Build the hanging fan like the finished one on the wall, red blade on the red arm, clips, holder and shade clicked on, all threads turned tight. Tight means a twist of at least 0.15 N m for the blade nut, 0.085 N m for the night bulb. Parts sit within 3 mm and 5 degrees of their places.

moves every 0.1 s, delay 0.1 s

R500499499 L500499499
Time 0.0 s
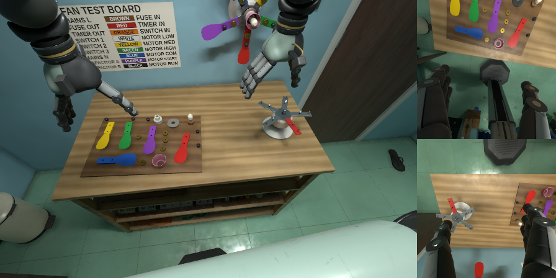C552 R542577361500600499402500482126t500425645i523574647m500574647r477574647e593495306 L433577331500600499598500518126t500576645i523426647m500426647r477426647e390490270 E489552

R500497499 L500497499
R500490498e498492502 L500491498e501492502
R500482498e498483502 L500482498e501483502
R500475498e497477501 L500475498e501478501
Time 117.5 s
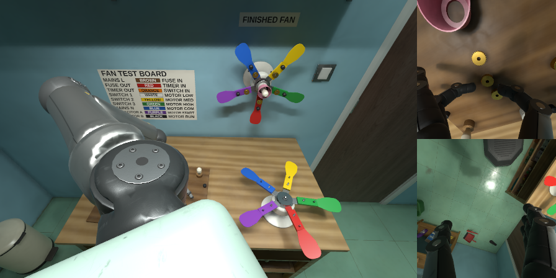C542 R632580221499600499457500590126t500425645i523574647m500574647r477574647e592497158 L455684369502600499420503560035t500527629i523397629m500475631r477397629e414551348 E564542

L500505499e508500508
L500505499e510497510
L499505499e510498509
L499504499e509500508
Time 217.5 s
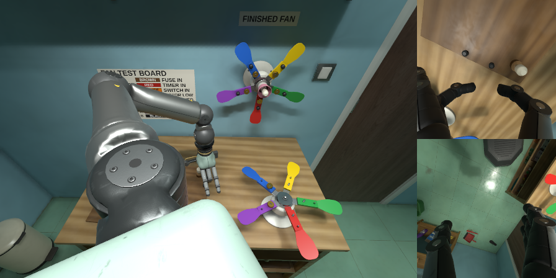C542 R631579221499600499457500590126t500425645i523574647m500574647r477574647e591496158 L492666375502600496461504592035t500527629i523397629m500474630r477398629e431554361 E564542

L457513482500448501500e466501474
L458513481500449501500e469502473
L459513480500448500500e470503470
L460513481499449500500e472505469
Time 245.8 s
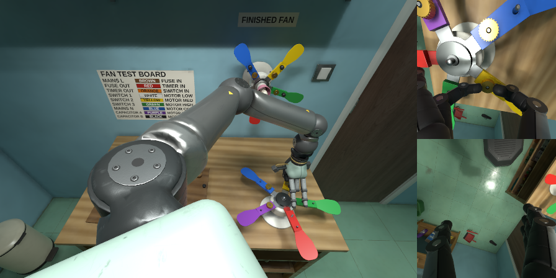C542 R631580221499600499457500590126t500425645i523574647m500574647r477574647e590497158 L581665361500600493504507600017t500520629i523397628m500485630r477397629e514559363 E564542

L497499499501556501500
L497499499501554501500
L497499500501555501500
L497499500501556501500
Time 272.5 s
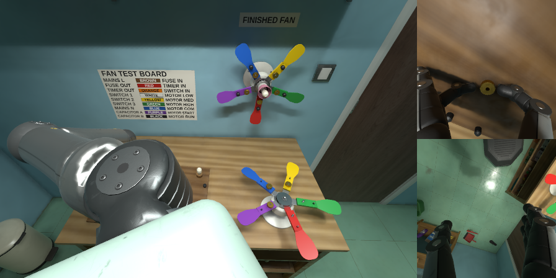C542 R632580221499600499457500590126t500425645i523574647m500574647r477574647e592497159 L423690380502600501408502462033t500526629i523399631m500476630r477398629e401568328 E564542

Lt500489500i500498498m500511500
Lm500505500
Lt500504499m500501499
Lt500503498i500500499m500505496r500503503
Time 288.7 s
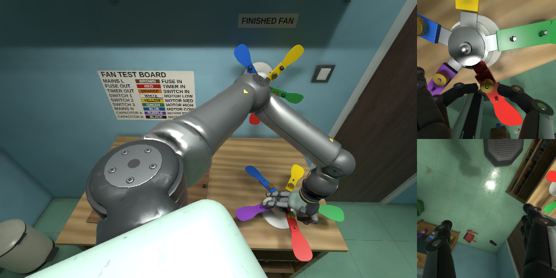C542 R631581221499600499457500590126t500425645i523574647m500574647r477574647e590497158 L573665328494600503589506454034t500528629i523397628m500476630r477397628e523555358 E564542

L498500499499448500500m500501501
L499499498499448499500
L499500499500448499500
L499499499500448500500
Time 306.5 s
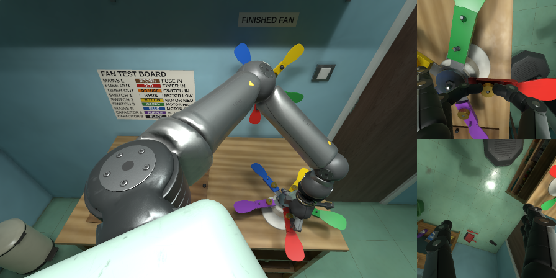C542 R631580221499600499457500590126t500425645i523574647m500574647r477574647e590496159 L573665327502600506477507403013t500518629i523400631m500488629r477399630e525546357 E564542

Li500497497r500499499
hold
L497498498
hold
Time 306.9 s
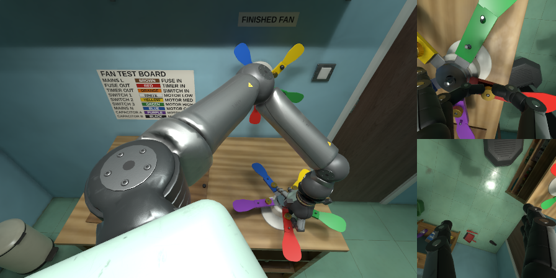C542 R631580221499600499457500590126t500425645i523574647m500574647r477574647e590496158 L573665327501600507499507400005t500517628i523397629m500494626r477396627e524548357 E564542

hold
hold
hold
hold
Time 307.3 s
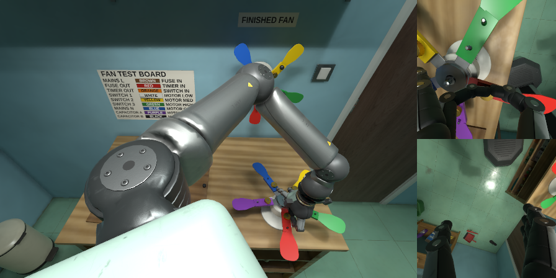C542 R631580221499600499457500590126t500425645i523574647m500574647r477574647e590496158 L573665327501600507499507400000t500514626i523397629m500499622r477396628e524548358 E564542

hold
L499499500
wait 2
Lt500502503i500500499m500486509r500501501
L499499500500499500500t500506503m500482509
Lt500510503i500499499m500480508
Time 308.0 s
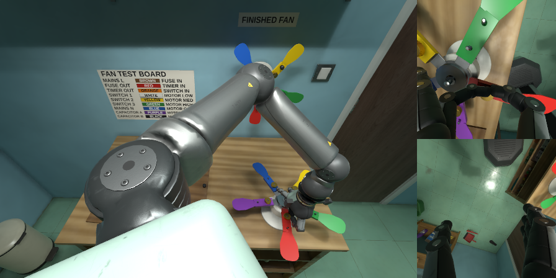C542 R631580221499600499457500590126t500425645i523574647m500574647r477574647e590496158 L573665327501600507499507400000t500514626i523397629m500498623r477396628e524548358 E564542

Lt500513503i500497497m500482504r500501501
L499500499t500510502m500489501
L499499499500496500500t500506501i500497497m500494500
L498493499500478500500t500503500i500497497
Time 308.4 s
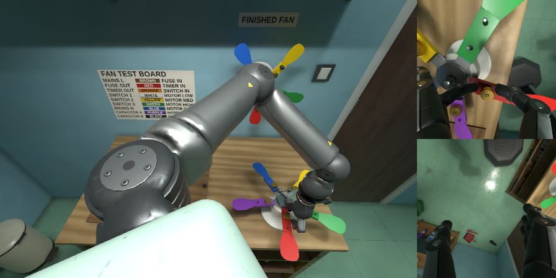C542 R631580221499600499457500590126t500425645i523574647m500574647r477574647e590496158 L573665327501600507500507400030t500525630i523399631m500477631r477397629e524548357 E564542

L498488499500458499500t500501499
L497489499499449499500
L496493499499446500500
L496497499500446500500e500507500
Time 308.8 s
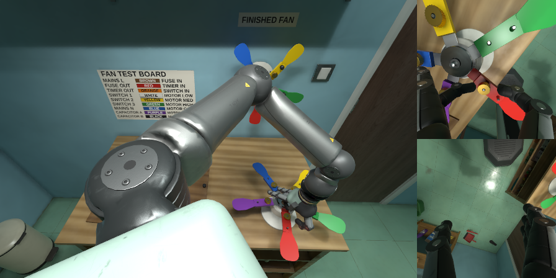C542 R631580221499600499457500590126t500425645i523574647m500574647r477574647e590496158 L572662327498600506550506414035t500527629i523399631m500475631r477397629e523549359 E564542

L497499498500446500500
L497499498499446500500
L497499498499446500500
L497499498500445500500
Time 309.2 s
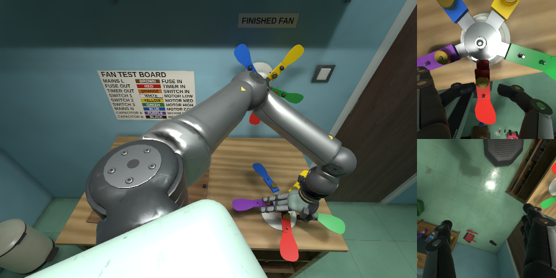C542 R631581221499600499457500590126t500425645i523574647m500574647r477574647e590497158 L571662327493600502597507476035t500527629i523399631m500475631r477397629e521554360 E564542

L497499499500445500500
L497499499500446499500e490509505
L497499498500445499500
L498499498499445500500
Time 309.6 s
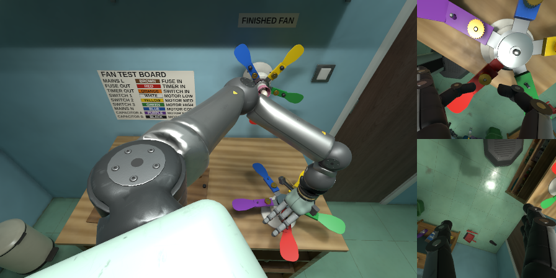C542 R631580221499600499457500590126t500425645i523574647m500574647r477574647e590497158 L570661326494600497583507555035t500527629i523399631m500475631r477397629e517558362 E564542

L498499499499445500500e491506504
L498499499500446500500
L498499499500446499500
L497499498499445499500
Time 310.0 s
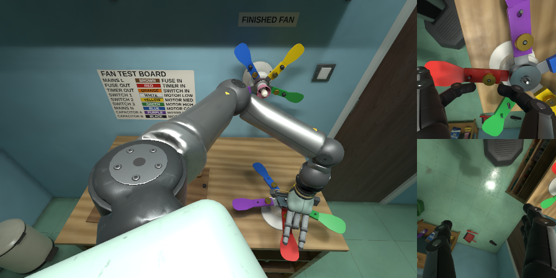C542 R631580221499600499457500590126t500425645i523574647m500574647r477574647e590496158 L570660326498600493517507598035t500527629i523399631m500475631r477397629e512561364 E564542

L497499499499446500500
L498499500500447500500
L498499500500445500500e496504501
L498499499500446499500e500494501
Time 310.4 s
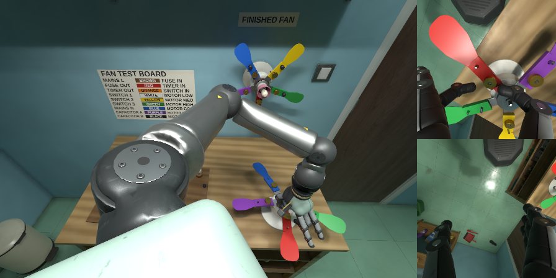C542 R631580221499600499457500590126t500425645i523574647m500574647r477574647e590496158 L570660326504600494440507579035t500527629i523399631m500475631r477397629e508565365 E564542

L498499499500446499500
L498502500500446500500
L498506501499450500500e505504497
L499508500500469500500e507497498
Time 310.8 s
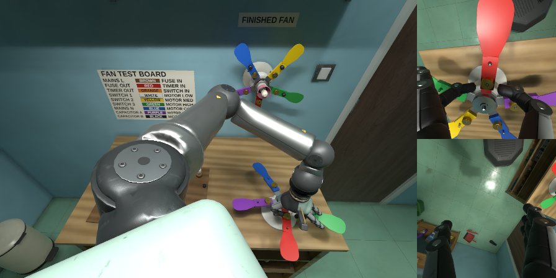C542 R631580221499600499457500590126t500425645i523574647m500574647r477574647e590496158 L569661326507600499401507510035t500527629i523399631m500475631r477397629e507566366 E564542

L499508500500488500500e506497498
L499505499e503499499
hold
hold
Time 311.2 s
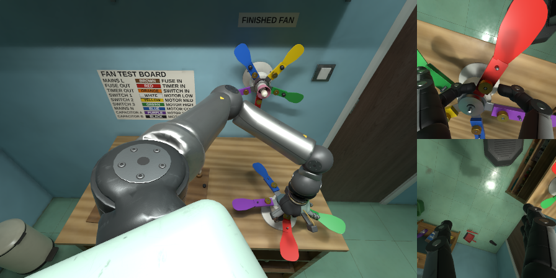C542 R631580221499600499457500590126t500425645i523574647m500574647r477574647e590496158 L569664326507600501402507482035t500527629i523399631m500475631r477397629e509565365 E564542

hold
L499499500
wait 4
L500500502t500496500i500498498m500504500
L501500504500501499500t500492500m500507500
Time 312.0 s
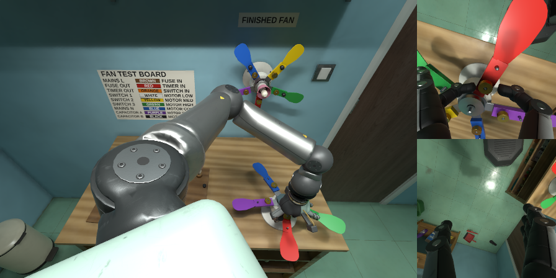C542 R631580221499600499457500590126t500425645i523574647m500574647r477574647e590496158 L569664326507600501402507483035t500527629i523399631m500475631r477397629e509565365 E564542

L501500504t500489500m500510500
Lt500494500m500505500
Lt500497498i500499499m500508496r500502502
Lt500491494i500501501m500516489r500505504
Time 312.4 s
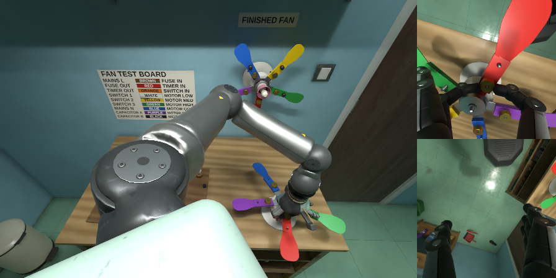C542 R631580221499600499457500590126t500425645i523574647m500574647r477574647e591496158 L569665327507600501402507483020t500520629i523400632m500483631r477397629e508565365 E564542

Lt500485489i500504503m500525481r500506505
Lt500483489i500506504m500525483r500506505
Lt500480488i500507505m500528481r500506505
Li500507505r500506505
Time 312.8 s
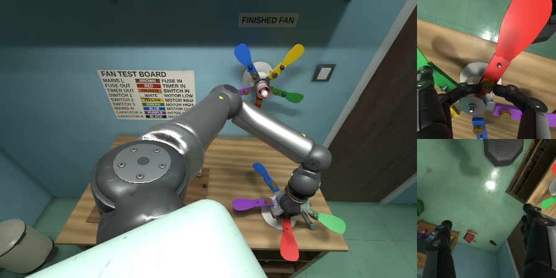C542 R631580221499600499457500590126t500425645i523574647m500574647r477574647e591496158 L570665328507600501402507483017t500519628i523406636m500485629r477403634e508565365 E564542

Lt500480487i500507504r500507505
Li500507504
Li500492494r500493494
Li500483488r500489491
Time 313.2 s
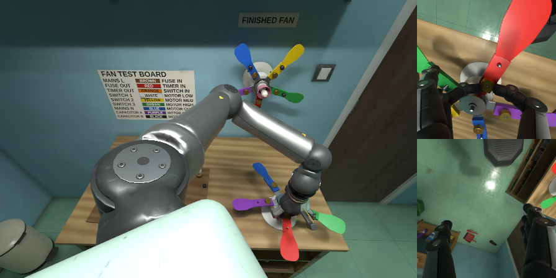C542 R631580221499600499457500590126t500425645i523574647m500574647r477574647e591496158 L570664328507600501402507483017t500519629i523414641m500485630r477410639e508565365 E564542

Lr500488490
Lr500492493
hold
hold
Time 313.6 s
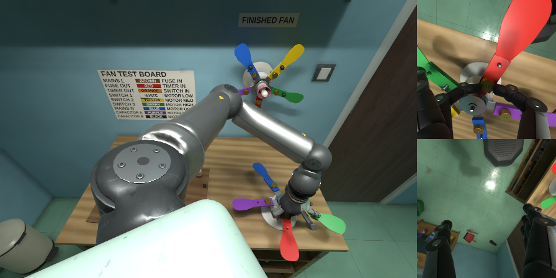C542 R631580221499600499457500590126t500425645i523574647m500574647r477574647e591496158 L570664328507600501402507483017t500519629i523397629m500485630r477398629e508565365 E564542

hold
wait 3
L499501499501523500500
L499501498501545501500
L499501498500554501500
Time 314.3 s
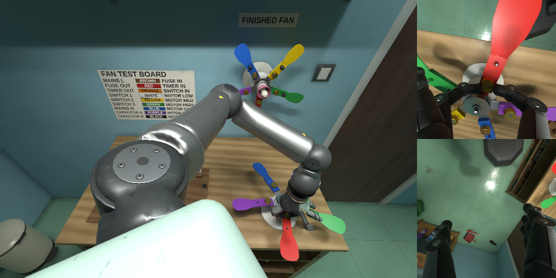C542 R631580221499600499457500590126t500425645i523574647m500574647r477574647e591496158 L570664327507600500400507506017t500519629i523397628m500485630r477397628e508565365 E564542

L498501498500555501500e504491500
L498501498501556500500
L497501499501555500500
L497501499501555501500
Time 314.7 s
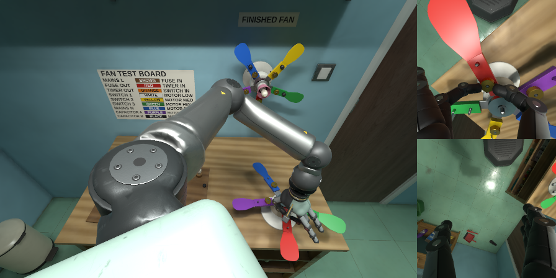C542 R631580221499600499457500590126t500425645i523574647m500574647r477574647e590496158 L570664327505600495436507576016t500519629i523397628m500485630r477397628e509561365 E564542

L496501499501554501500e511490496
L496501500501554501500e513488495
L496501500501555501500
L496500501501555501500
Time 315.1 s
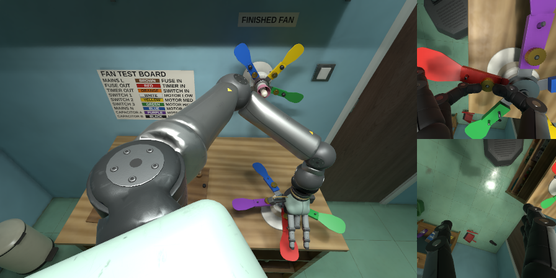C542 R631580221499600499457500590126t500425645i523574647m500574647r477574647e590496158 L569664327500600494511506599016t500519629i523397628m500485630r477397628e513557364 E564542

L496501501501555501500
L496501502501554501500e515490493
L497501502501554500500e514488493
L497500503501554500500
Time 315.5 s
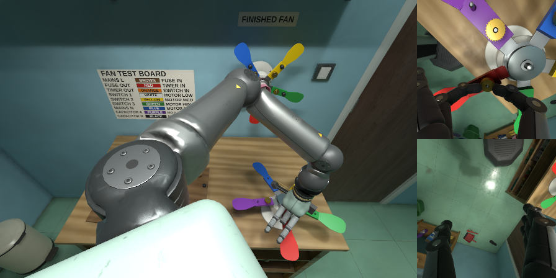C542 R631579221499600499457500590126t500425645i523574647m500574647r477574647e590496159 L569664326495600496580506560016t500519629i523397628m500485630r477397628e518552362 E564542

L497501503501555501500
L498501503501555501500e509497495
L498501503501553501500
L499501503501554500500e503502498
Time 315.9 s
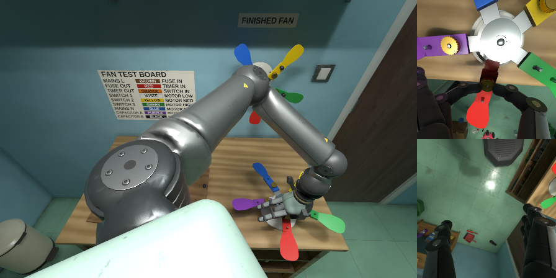C542 R631581221499600499457500590126t500425645i523574647m500574647r477574647e590497159 L569665327494600501598506484016t500519629i523397628m500485630r477397628e522550360 E564542

L499501503501555500500
L500501503501555500500e501502499
L500501502501552501500e499505502
L501501502501540500500
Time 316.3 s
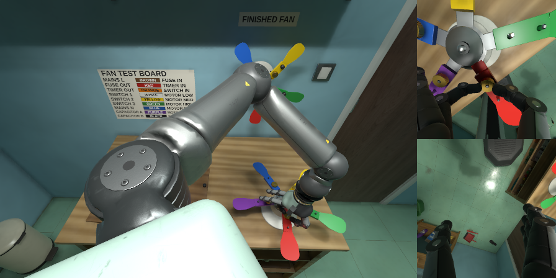C542 R631579221499600499457500590126t500425645i523574647m500574647r477574647e590496159 L569664327497600506556506417016t500519629i523397628m500485630r477397628e523548359 E564542

L501501502500526500500
L501501502500521500500
L501501501501519500500
L501501501501519500500
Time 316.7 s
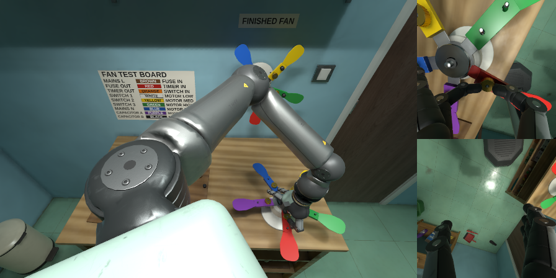C542 R631581221499600499457500590126t500425645i523574647m500574647r477574647e591497159 L569665327499600506518506402016t500519629i523397628m500485630r477397628e523549360 E564542

L501501501500519500500
L501501501500519500500
L501501501500517500500
L501501500500510500500
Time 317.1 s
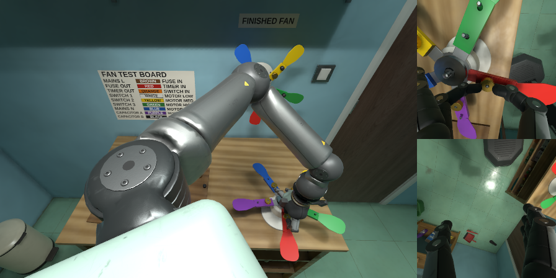C542 R631581221499600499457500590126t500425645i523574647m500574647r477574647e591497159 L569665327501600507490507401016t500519629i523397628m500485630r477397628e523548359 E564542

hold
hold
L501501500500507499500
L501501500500514499500
